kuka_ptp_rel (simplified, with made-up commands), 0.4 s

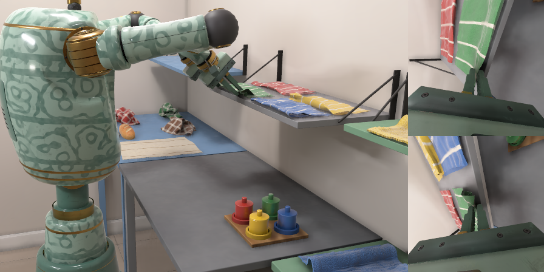R joints 107 26 -105 117 -160 97 161, 519 -77 1161, 73 -2 -68, -68 5 -73, 8. L joints 105 32 -103 118 73 -90 29, 531 96 1162, 74 -5 -67, -67 2 -74, 8. Torso joints 423. Base. Camera -147 -1399 1408, 37 89 -26, 92 -38 1

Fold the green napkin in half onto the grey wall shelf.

R: PTP_REL {A1 0.40, A2 -0.08, A3 0.13, A4 0.62, A5 0.23, A6 0.76, A7 0.12}
R: GRIP(20.1)
L: PTP_REL {A1 0.42, A2 0.18, A3 0.01, A4 0.88, A5 0.57, A6 -0.72, A7 0.67}
L: GRIP(19.8)
